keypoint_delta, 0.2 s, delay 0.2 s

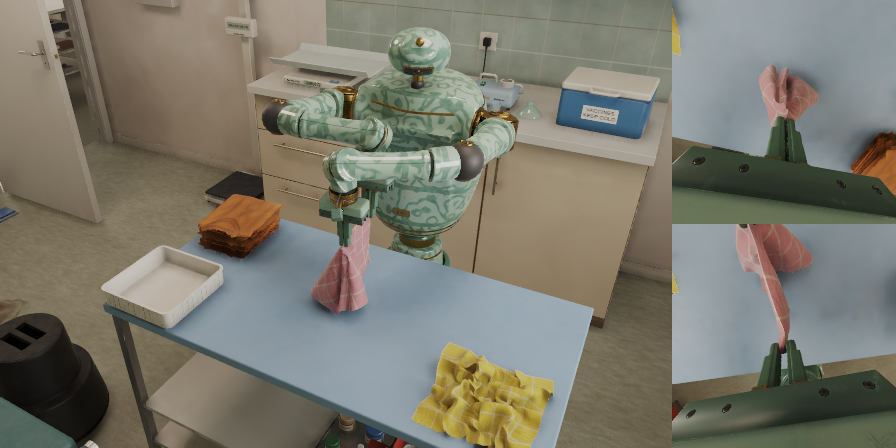R 74 788 1339, -6 99 -12, -90 0 44, 10. L 9 788 1203, 2 100 6, -91 -1 42, 2. Base. Camera 1001, -1 52 85, 100 2 0

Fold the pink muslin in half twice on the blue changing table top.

R500500500496501502504501498 L500500500496500502504500498
